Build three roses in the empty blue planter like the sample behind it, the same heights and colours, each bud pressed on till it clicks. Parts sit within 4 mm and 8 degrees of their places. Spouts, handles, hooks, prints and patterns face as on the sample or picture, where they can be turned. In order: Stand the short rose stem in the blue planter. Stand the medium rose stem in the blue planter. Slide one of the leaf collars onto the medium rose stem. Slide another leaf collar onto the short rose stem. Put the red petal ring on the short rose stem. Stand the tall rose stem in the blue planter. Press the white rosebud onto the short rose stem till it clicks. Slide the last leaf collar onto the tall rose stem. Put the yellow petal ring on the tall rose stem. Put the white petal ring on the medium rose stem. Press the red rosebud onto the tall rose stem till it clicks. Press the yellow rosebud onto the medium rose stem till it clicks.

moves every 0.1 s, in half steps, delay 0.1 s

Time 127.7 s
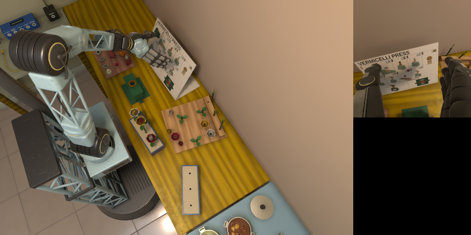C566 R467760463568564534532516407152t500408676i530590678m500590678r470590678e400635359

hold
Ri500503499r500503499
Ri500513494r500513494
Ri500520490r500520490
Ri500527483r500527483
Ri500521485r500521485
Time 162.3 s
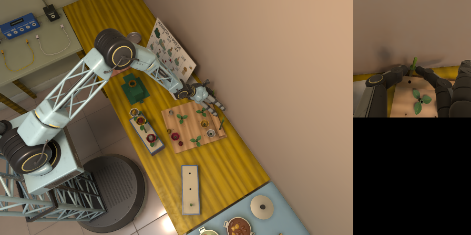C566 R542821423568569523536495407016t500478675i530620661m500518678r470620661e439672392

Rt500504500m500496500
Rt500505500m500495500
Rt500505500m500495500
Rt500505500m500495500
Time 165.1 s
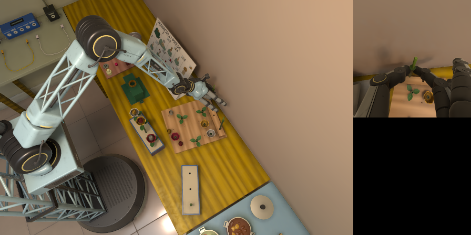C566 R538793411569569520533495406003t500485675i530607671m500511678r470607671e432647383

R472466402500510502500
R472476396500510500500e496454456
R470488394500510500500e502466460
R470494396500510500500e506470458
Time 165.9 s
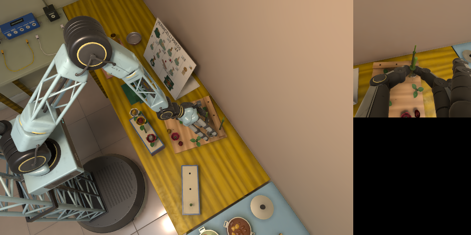C566 R525789367571570511519496402003t500485675i530607671m500511678r470607671e435633364

R470516394498512500500
R470520394500512500500
R470524396500510500500
R470526396500510500500
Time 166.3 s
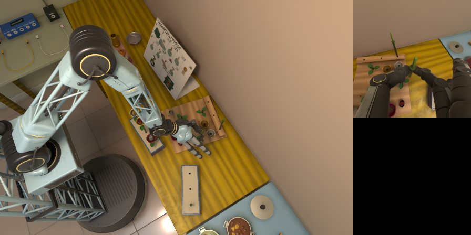C566 R520792347572569505512495401003t500485675i530607671m500511678r470607671e439633357

R470528396500510500500e536520460
R470530398500510500500e538524462
R472532404500508500500
R476532412500506500500
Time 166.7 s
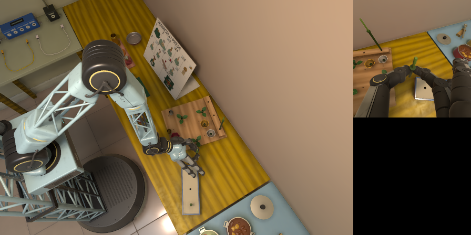C566 R513798325572569501505496400003t500485675i530607671m500511678r470607671e447637348

R478530426500504500500
R484526444
R488522464500502500500
R492516478
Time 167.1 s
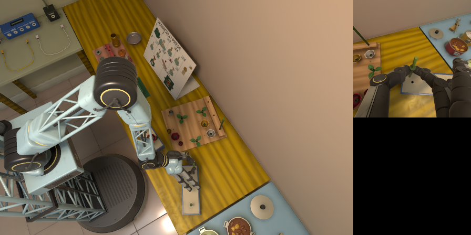C566 R509805310572569499503496400003t500485675i530607671m500511678r470607671e455644337

R496508492
hold
R500500500
hold
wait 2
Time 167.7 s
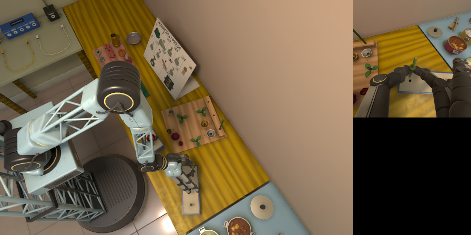C566 R509806309572569499502496400003t500485675i530607671m500511678r470607671e456646336

hold
R498500500
R494500500498500500500
R490500500
R488502500498500500500e498504512
R488504498e500506514
